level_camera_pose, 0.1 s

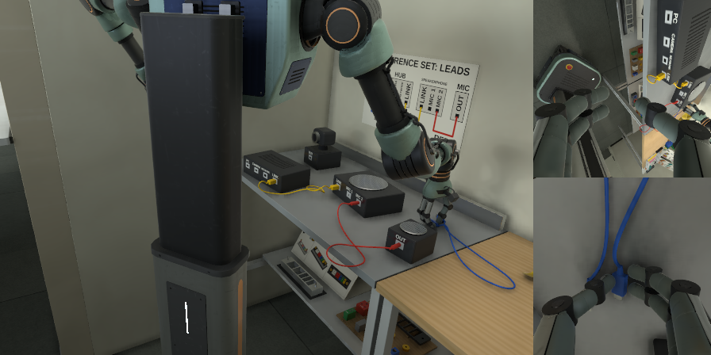R 539 588 1090, 13 99 4, -94 13 -31, 14, tips 0 -16 146, 12 14 146, -12 14 146. L -232 430 1343, 57 81 -13, 81 -52 26, 30, tips 0 24 146, 12 -23 147, -12 -23 147. Base. Camera 608, 1 39 92, 100 -3 0
R635647522513599504406513469014t500500500i500500500m500500500 L442608586557581487581448526030t500500500i500500500m500500500 B500500500

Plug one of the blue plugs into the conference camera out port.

R636648523498600499405498469014m500501500
